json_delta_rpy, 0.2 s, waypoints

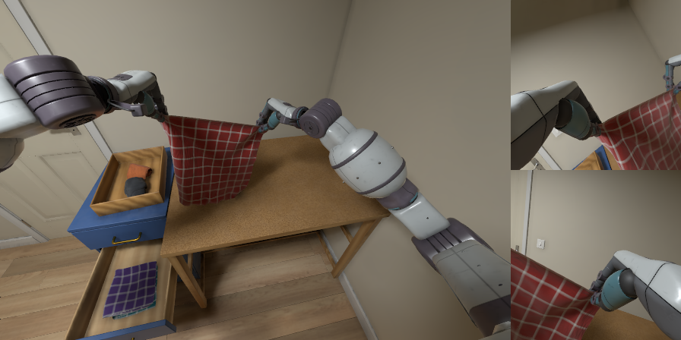R 792 -166 1156, 42 45 -79, 88 2 48, 0, tips 19 50 153, 31 61 155, 5 61 155. L 712 138 1273, 51 -13 -85, -82 21 -53, 0, tips 17 -48 154, 26 -61 154, 6 -61 154. Base. Head -12 41. Camera 165 -17 1506, 74 -15 -66, -20 -98 0

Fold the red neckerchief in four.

{"right": {"position": {"x": 0.1, "y": -14.4, "z": 16.9}, "rotation": {"roll": -5.7, "pitch": -1.6, "yaw": 1.2}, "thumb": {"thumb_x": 5.7, "thumb_y": 27.0, "thumb_z": -11.0}, "index": {"index_x": -2.8, "index_y": -18.2, "index_z": -8.2}, "middle": {"middle_x": 1.8, "middle_y": -9.9, "middle_z": -5.2}}, "left": {"position": {"x": -10.0, "y": -2.6, "z": -18.1}, "rotation": {"roll": 0.4, "pitch": 0.5, "yaw": 7.0}, "thumb": {"thumb_x": 7.2, "thumb_y": -32.9, "thumb_z": -12.7}, "index": {"index_x": 2.7, "index_y": 16.4, "index_z": -7.4}, "middle": {"middle_x": 1.1, "middle_y": 6.9, "middle_z": -3.4}}, "base": {"forward": -0.1, "left": 0.0, "turn_left": 0.0}}
